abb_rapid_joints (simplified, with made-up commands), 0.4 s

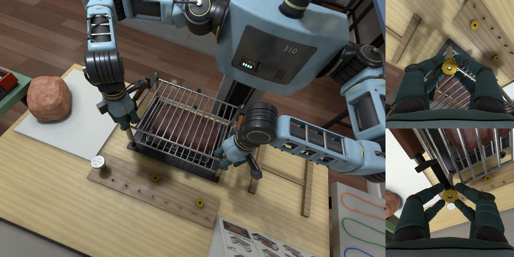R joints 54 83 -51 121 88 -95 -28, 388 -353 205, 0 0 -100, 44 90 0, 18, tips 19 -17 131, 19 17 131, -19 17 131, -19 -17 131. L joints 85 19 -84 106 -93 96 35, 388 -2 205, 0 0 -100, 62 -78 0, 18, tips 18 17 131, 19 -17 131, -19 -17 131, -19 17 131. Torso joints 711. Base. Camera 638 -108 744, -50 -5 -87, -33 93 13
T_ROB_R: MoveAbsJ [54.0,83.4,-50.8,120.7,88.4,-95.0,-27.9], v10, fine, tool0;
T_ROB_R: g_MoveTo 18.0;
T_ROB_R: Set_thumb [18.5,-16.9,131.0];
T_ROB_R: Set_index [18.6,17.3,131.0];
T_ROB_R: Set_middle [-18.6,17.1,131.1];
T_ROB_R: Set_ring [-18.6,-17.2,131.2];
T_ROB_L: MoveAbsJ [85.2,19.0,-84.1,105.8,-93.3,95.5,34.9], v10, fine, tool0;
T_ROB_L: g_MoveTo 18.3;
T_ROB_L: Set_thumb [18.4,17.3,131.2];
T_ROB_L: Set_index [18.6,-17.2,131.2];
T_ROB_L: Set_middle [-18.6,-17.4,130.9];
T_ROB_L: Set_ring [-18.6,17.1,131.3];
Set_torso [710.6];
Set_base [0.0,0.0,0.0];

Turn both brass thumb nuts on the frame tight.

T_ROB_R: MoveAbsJ [54.2,83.7,-51.2,120.8,88.5,-94.3,-92.6], v10, fine, tool0;
T_ROB_R: g_MoveTo 18.1;
T_ROB_R: Set_thumb [19.3,-17.5,131.1];
T_ROB_R: Set_index [18.6,17.2,131.1];
T_ROB_R: Set_middle [-18.6,17.0,131.2];
T_ROB_R: Set_ring [-18.6,-16.7,131.3];
T_ROB_L: MoveAbsJ [84.0,18.8,-83.0,105.4,-93.9,96.5,98.0], v20, fine, tool0;
T_ROB_L: g_MoveTo 18.4;
T_ROB_L: Set_thumb [18.9,17.7,131.7];
T_ROB_L: Set_index [18.6,-17.7,131.7];
T_ROB_L: Set_middle [-18.6,-17.6,131.6];
T_ROB_L: Set_ring [-18.6,17.7,131.5];
